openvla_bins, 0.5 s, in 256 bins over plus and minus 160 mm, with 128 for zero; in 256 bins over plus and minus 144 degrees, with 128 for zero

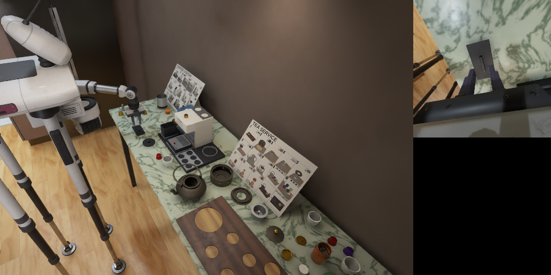R -459 -95 1535, -3 79 61, 86 -29 42, 30. Base. Camera 964, 4 -78 -62

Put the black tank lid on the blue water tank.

128 139 137 128 128 128 53 128 128 128
